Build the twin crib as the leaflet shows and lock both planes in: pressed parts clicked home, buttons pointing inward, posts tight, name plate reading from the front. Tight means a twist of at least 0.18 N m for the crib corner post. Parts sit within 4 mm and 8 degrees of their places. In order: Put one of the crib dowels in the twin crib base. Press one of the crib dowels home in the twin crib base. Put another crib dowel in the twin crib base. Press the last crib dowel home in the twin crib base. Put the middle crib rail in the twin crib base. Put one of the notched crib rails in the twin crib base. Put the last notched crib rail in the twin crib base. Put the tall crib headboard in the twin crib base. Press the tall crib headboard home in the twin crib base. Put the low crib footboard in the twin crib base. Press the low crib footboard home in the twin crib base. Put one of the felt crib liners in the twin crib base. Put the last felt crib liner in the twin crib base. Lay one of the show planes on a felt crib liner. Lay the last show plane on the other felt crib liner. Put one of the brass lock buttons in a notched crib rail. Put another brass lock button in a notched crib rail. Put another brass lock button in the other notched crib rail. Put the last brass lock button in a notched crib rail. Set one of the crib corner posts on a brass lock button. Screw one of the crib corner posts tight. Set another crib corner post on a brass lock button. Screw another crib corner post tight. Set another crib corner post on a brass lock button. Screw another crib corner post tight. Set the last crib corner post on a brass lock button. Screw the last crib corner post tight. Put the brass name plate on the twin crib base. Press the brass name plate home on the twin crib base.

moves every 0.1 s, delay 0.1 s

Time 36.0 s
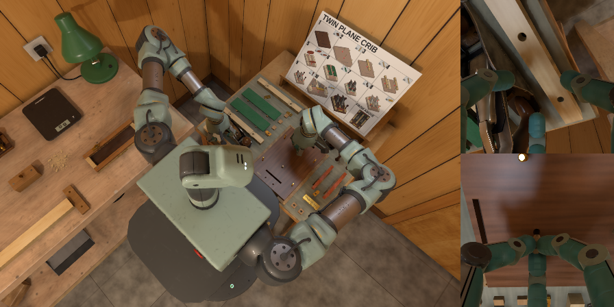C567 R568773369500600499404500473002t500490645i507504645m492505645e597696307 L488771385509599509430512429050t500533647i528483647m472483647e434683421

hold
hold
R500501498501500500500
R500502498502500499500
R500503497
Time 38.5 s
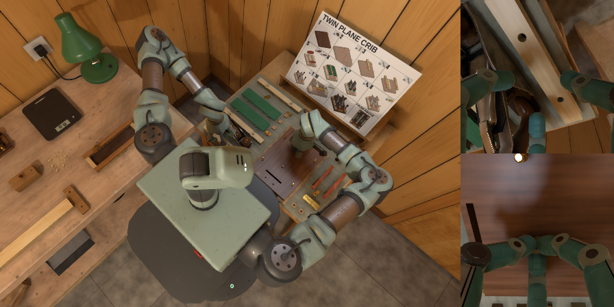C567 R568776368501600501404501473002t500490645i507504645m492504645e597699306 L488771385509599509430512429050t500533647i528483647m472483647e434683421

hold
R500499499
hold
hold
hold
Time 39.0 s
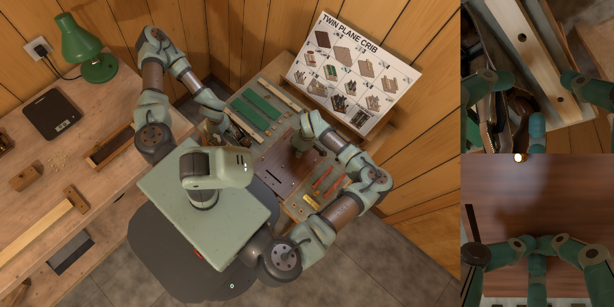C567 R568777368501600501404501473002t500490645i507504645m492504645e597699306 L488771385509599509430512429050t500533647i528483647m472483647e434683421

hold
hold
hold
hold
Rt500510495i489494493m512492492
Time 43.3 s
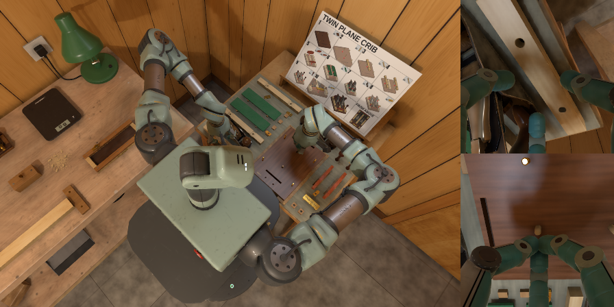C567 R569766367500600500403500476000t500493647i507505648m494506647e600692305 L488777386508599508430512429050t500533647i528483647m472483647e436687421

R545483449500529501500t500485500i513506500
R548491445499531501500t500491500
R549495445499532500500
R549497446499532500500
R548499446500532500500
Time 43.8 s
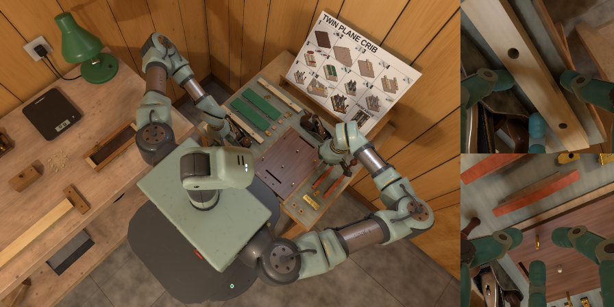C567 R587758348500600500401500515033t500476647i521512647m479512646e612688279 L488782385509599509430512429050t500533647i528484647m472483647e437690421

R547499447500531500500
R545499449500529500500
R537499458499524500500
R527499468500518500500
R515499483500510499500
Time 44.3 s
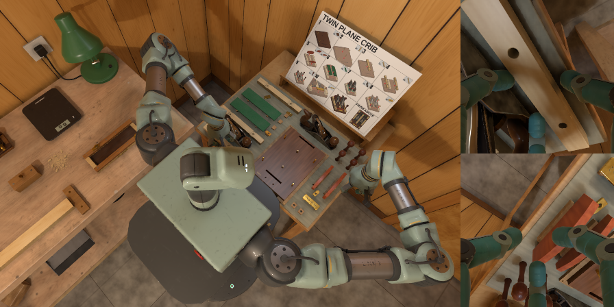C567 R611758322500600500422499563034t500475647i522512647m478513646e615689252 L488781385509599509430512429050t500533647i528484647m472483647e437690421

R506499492
hold
R498498500499500500500
hold
R499499500
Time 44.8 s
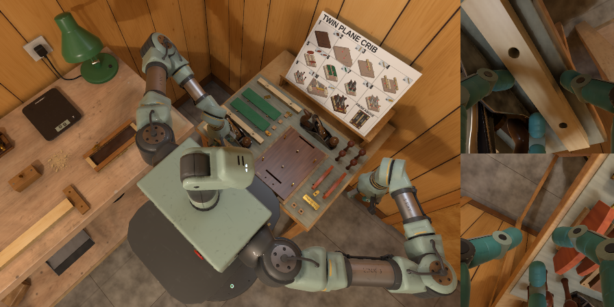C567 R615758317500600500428500570034t500475647i522512647m478513646e615689247 L488782385508599509430512429050t500533647i528484647m472483647e437690421

Lt500496500i496502500m504502500
R499499499 Lt500490500i495503500m505503500
Lt500495500
Lt500495500i495503500m505503500
Lt500500499i495503500m505503500
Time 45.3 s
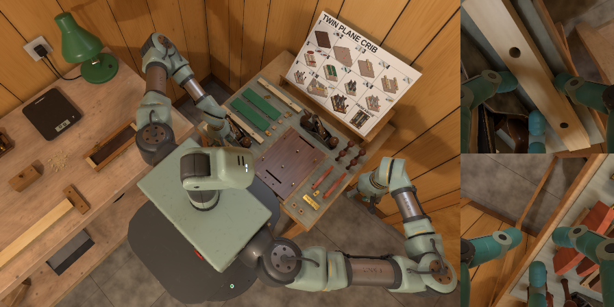C567 R615758318500600500428500570034t500475647i522512647m478513646e615689248 L488781385509599509430512429041t500527647i525485647m475485647e437690421

Lt500496498i496503498m504503498
Lt500492497i493505496m507505496
Lt500489497i491506495m509506495
L499495500
L499477500
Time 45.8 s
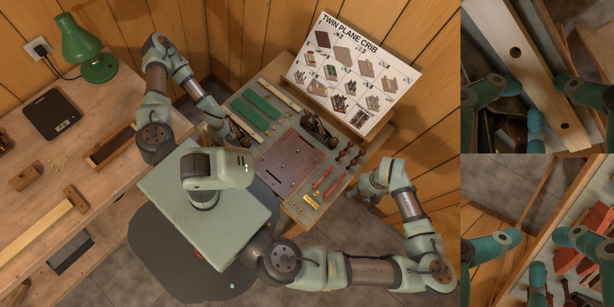C567 R614758318500600500428500570034t500475647i522512647m478513646e615689248 L488782385508599509430512429031t500526646i519487645m481487645e437690421

L502458499500498500500t500490496i497506498m503506498
L517452493500489500500i499506499m501506499
L534461487500478500500
L551474481499468501500i496505498m503505498
L561484479499462501500
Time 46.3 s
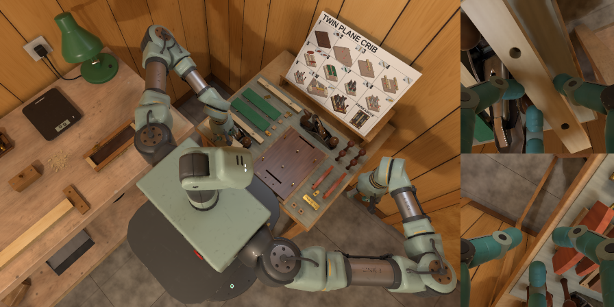C567 R614758318500600500428500570034t500475647i522512647m478513646e615689247 L493767383508599510440512421028t500526646i516487644m484487644e441682422

L565491477499459500500
L565495476499458500500
L564498476499457499500
L564499477499457499500
L564501477499458499500
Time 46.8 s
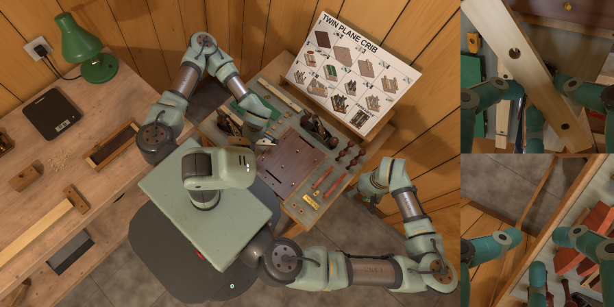C567 R615758318500600500428500570034t500475647i522512647m478513646e615689247 L523763373500599510499510401028t500526646i516487644m484487644e476687417

L564502478499459499500
L562506478499460499500
L557511480499463499500
L541516486499473499500
L524519492500483498500
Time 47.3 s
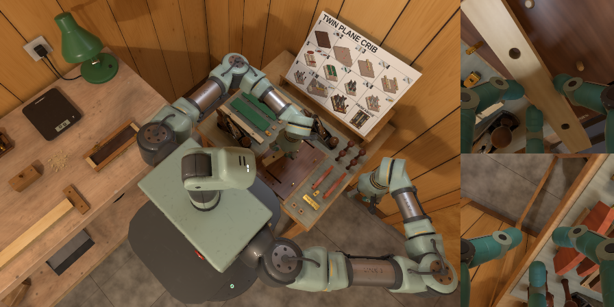C567 R615758317500600500428500570034t500475647i522512647m478513646e615689247 L552765363494600506560509420028t500526646i516487644m484487644e501696402

L509514498t500491497i497507498
hold
hold
L498499500
hold
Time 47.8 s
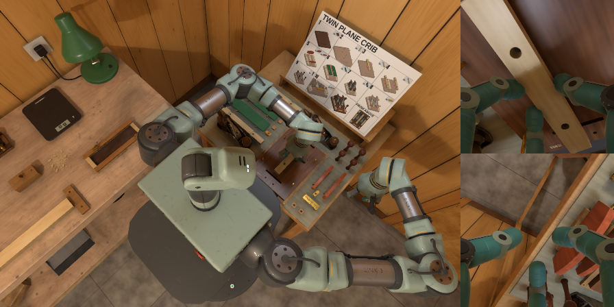C567 R614758318500600500428500570034t500475647i522512647m478513646e615689248 L559771361494600505571508430028t500526647i516488644m484487644e505701398

L498499500500500500500
hold
L498498501i497505498
L497498501
hold
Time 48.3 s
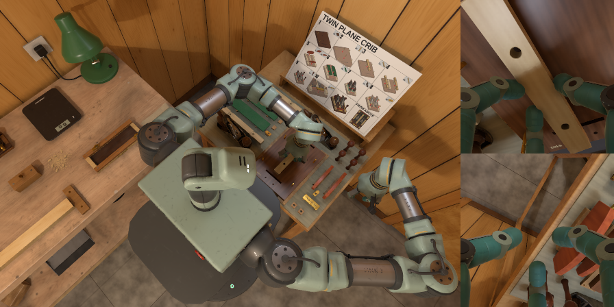C567 R615758317500600500428500570034t500475647i522512647m478513646e615689247 L558771361494600505571508430028t500526647i516488644m484487644e505701398

hold
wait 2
L499500501497500496500
L499502501494500492500
L499504502
L498504500497500496500
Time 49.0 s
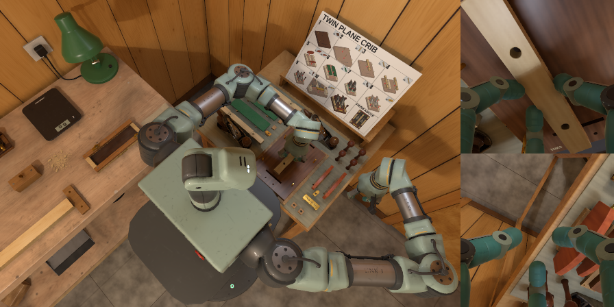C567 R615758317500600500428500570034t500475647i522512647m478513646e615689247 L559771361498600502571503430028t500526647i516487644m484487644e502703400

L499502500
L499502499
hold
L498501499
L498501500
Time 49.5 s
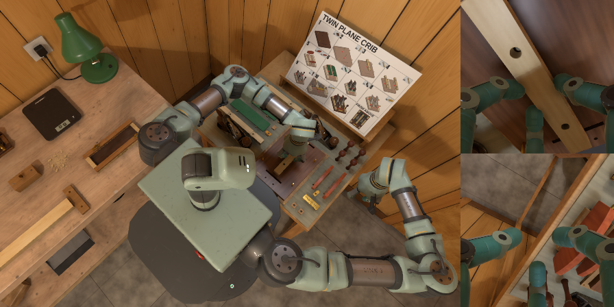C567 R615758317500600500428500570034t500475647i522512647m478513646e615689247 L559773361502600500571499430028t500526647i516487644m484487644e500705401

L498501500
L499502500
L499503500
L499504500
L498504500
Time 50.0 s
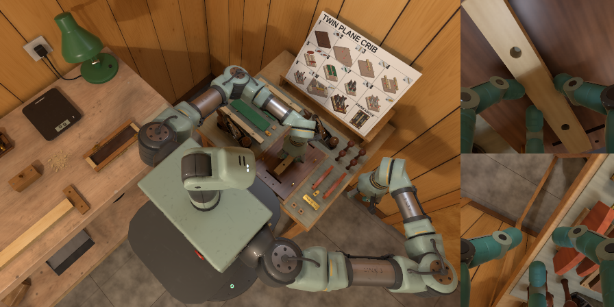C567 R615758317500600500428500570034t500475647i522512647m478513646e615689247 L559775361502600500571499430028t500526647i516487644m484487644e500706400

L498504500
L498504500
hold
L499500500
hold
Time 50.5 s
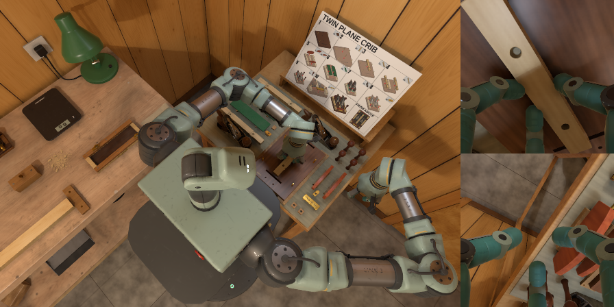C567 R615758317500600500428500570034t500475647i522512647m478513646e615689247 L559777361502600500571499430028t500526647i516487644m484487644e499708400

hold
hold
hold
hold
hold
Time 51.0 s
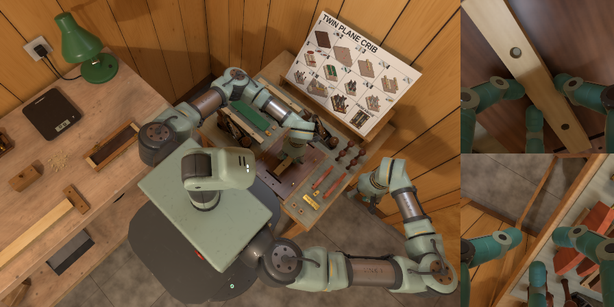C567 R615758317500600500428500570034t500475647i522512647m478513646e615689247 L559777361502600500571499430028t500526647i516487644m484487644e499708400

L500499499t500495498i498503499m502503499
Lt500499500i500501500m500501500
Lt500501500i501499500m499499500
L499498500t500503500i503499500m497499500
Lt500504500i504499500m496499500
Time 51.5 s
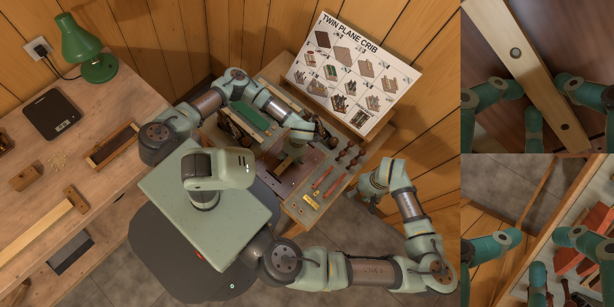C567 R615758317500600500428500570034t500475647i522512647m478513646e615689247 L559777361502600500571499430031t500527647i516486644m484486644e500708400

Lt500506500i508497501m493498501
L498499500t500504500i510497502m490498502
Li509498502m491498502
hold
hold
